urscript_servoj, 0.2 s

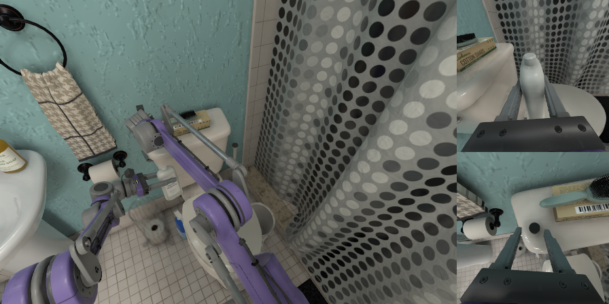R joints -12 49 82 -18 45 -144, 765 -53 855, 60 -7 -80, -24 -97 -10, 48. L joints -2 48 119 76 81 81, 582 -71 794, 9 -96 -26, -100 -9 0, 38. Torso joints 190. Camera 33 -38 1467, 60 -32 -73, -47 -88 0
servoj([-0.2106, 0.8506, 1.4362, -0.3207, 0.7876, -2.5113]) # right
rq_move(103) # right
servoj([-0.0305, 0.8433, 2.0843, 1.3213, 1.4068, 1.4187]) # left
rq_move(135) # left
set_torso([0.190])

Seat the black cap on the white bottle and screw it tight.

servoj([-0.2257, 0.8500, 1.4825, -0.4055, 0.7702, -2.5325]) # right
servoj([-0.0301, 0.8417, 2.0841, 1.3224, 1.4075, 1.4181]) # left
rq_move(166) # left
